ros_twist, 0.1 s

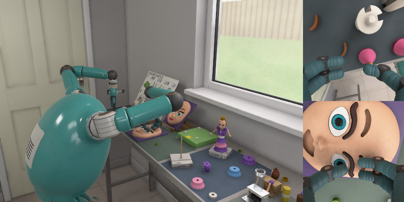R 443 14 36, 0 0 -100, 99 10 0, 15, tips 0 -18 130, 12 14 131, -12 15 131. L 372 419 72, -1 0 -100, -33 -94 0, 29, tips 0 24 130, 12 -22 131, -12 -22 131. Base. Camera -289 -1266 675, 48 83 -30, 86 -50 -1

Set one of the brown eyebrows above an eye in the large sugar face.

right_twist: {linear: {x: -0.006, y: -0.078, z: 0.071}, angular: {x: 0.00, y: 0.00, z: 0.00}}
right_gripper: {position: 0.016}
right_thumb: {thumb_x: 0.000, thumb_y: 0.000, thumb_z: 0.000}
right_index: {index_x: 0.000, index_y: 0.000, index_z: 0.000}
right_middle: {middle_x: 0.000, middle_y: 0.000, middle_z: 0.000}
left_twist: {linear: {x: 0.033, y: 0.058, z: -0.035}, angular: {x: -0.02, y: 0.00, z: 1.27}}
left_gripper: {position: 0.030}
left_thumb: {thumb_x: 0.000, thumb_y: 0.000, thumb_z: 0.000}
left_index: {index_x: 0.000, index_y: 0.000, index_z: 0.000}
left_middle: {middle_x: 0.000, middle_y: 0.000, middle_z: 0.000}
cmd_vel: {linear: {x: 0.000, y: 0.000}, angular: {z: 0.00}}
